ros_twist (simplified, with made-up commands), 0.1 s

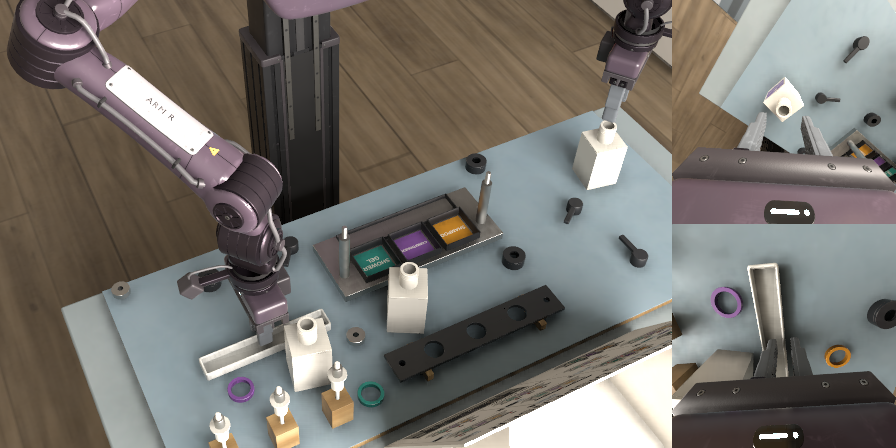R 471 -315 888, -1 0 -100, -100 0 1, 17. L 421 321 1023, 0 0 -100, 56 -83 0, 46. Base. Camera 1178 -545 1933, -60 30 -74, 45 89 -1

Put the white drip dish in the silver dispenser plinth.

right_twist: {linear: {x: 0.001, y: 0.001, z: -0.004}, angular: {x: 0.00, y: 0.00, z: 0.00}}
right_gripper: {position: 0.017}
left_twist: {linear: {x: 0.000, y: 0.000, z: 0.000}, angular: {x: 0.00, y: 0.00, z: 0.00}}
left_gripper: {position: 0.046}
cmd_vel: {linear: {x: 0.000, y: 0.000}, angular: {z: 0.00}}
